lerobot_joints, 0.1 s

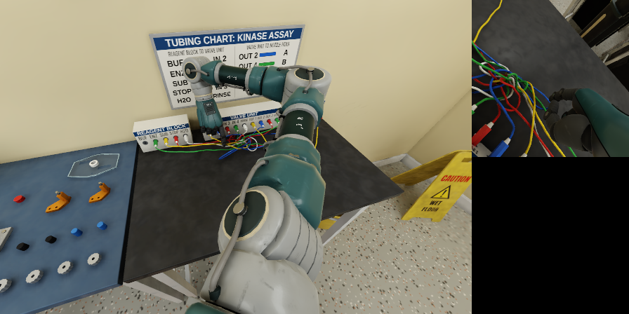R joints 50 98 -52 88 -73 104 38, 319 -560 102, 22 -22 -95, -67 68 -31, 0, tips 33 78 95, 29 110 122, 6 40 64, -10 38 58, -22 38 54. Torso joints 645. Base. Head -72 46. Camera 76 -83 517, 21 -66 -72, -95 -31 0
{"j1.pos": 50.1, "j2.pos": 98.4, "j3.pos": -51.7, "j4.pos": 87.8, "j5.pos": -73.3, "j6.pos": 103.9, "j7.pos": 37.8, "grip.pos": 0, "thumb_x.pos": 33.1, "thumb_y.pos": 78.4, "thumb_z.pos": 94.7, "index_x.pos": 29.1, "index_y.pos": 109.9, "index_z.pos": 121.6, "middle_x.pos": 5.6, "middle_y.pos": 40.1, "middle_z.pos": 64.2, "ring_x.pos": -9.9, "ring_y.pos": 38.0, "ring_z.pos": 58.4, "little_x.pos": -21.9, "little_y.pos": 37.6, "little_z.pos": 54.3, "t1.pos": 644.9, "forward.pos": 0.0, "left.pos": 0.0, "turn_left.pos": 0.0, "pan.pos": -72.2, "tilt.pos": 46.0}

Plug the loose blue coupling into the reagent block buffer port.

{"j1.pos": 48.6, "j2.pos": 98.8, "j3.pos": -54.2, "j4.pos": 87.5, "j5.pos": -73.0, "j6.pos": 100.2, "j7.pos": 36.2, "grip.pos": 0, "thumb_x.pos": 33.1, "thumb_y.pos": 78.5, "thumb_z.pos": 94.7, "index_x.pos": 29.1, "index_y.pos": 109.7, "index_z.pos": 121.7, "middle_x.pos": 5.6, "middle_y.pos": 40.2, "middle_z.pos": 64.1, "ring_x.pos": -9.9, "ring_y.pos": 38.1, "ring_z.pos": 58.3, "little_x.pos": -21.5, "little_y.pos": 36.8, "little_z.pos": 54.7, "t1.pos": 644.9, "forward.pos": 0.0, "left.pos": 0.0, "turn_left.pos": 0.0, "pan.pos": -72.1, "tilt.pos": 46.0}
